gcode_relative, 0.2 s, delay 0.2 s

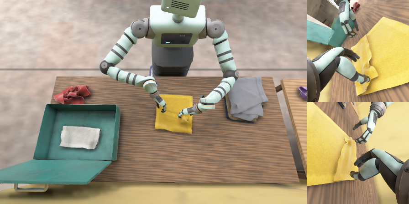R 531 -95 80, 31 -6 -95, 64 75 16, 21, tips 13 23 103, 18 54 105, 3 59 105. L 575 69 78, 12 1 -99, -14 99 -1, 59, tips 12 -3 105, 18 -75 105, 4 -76 105. Base. Camera 854 -129 1135, -33 -1 -94, -1 100 -1

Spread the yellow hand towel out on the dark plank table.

T1 G91 G1 X-2.4 Y0.6 Z-3.3 A2.2 B2.0 C-6.6 S26.5
T2 G91 G1 X2.6 Y-3.4 Z-3.4 A0.1 B1.2 C1.8 S59.2
